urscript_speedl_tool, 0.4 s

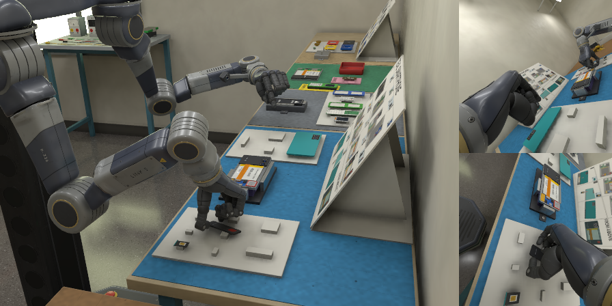R -51 521 815, -11 98 -15, 58 19 79, 19, tips 17 23 107, 17 71 108, 6 44 74, -10 40 66, -22 39 59. L 107 409 1252, 23 64 -73, -18 77 61, 0, tips 21 -44 80, 17 -48 124, 6 -43 74, -10 -40 66, -22 -39 60. Base. Camera 528, -2 40 91, 100 4 0

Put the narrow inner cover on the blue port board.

speedl(in_tool([0.000, 0.000, 0.000, 0.00, 0.00, 0.00]), a=5) # right
rq_move(226) # right
set_thumb([0.003, 0.001, 0.000]) # right
set_index([0.003, -0.010, 0.000]) # right
set_middle([0.000, 0.000, 0.000]) # right
set_ring([0.000, 0.000, 0.000]) # right
set_little([0.000, 0.000, 0.000]) # right
speedl(in_tool([0.000, 0.000, 0.000, 0.00, 0.00, 0.00]), a=5) # left
rq_move(255) # left
set_thumb([0.000, 0.000, 0.000]) # left
set_index([0.000, 0.000, 0.000]) # left
set_middle([0.000, 0.000, 0.000]) # left
set_ring([0.000, 0.000, 0.000]) # left
set_little([0.000, 0.000, 0.000]) # left
set_base([0.000, 0.000, 0.000])
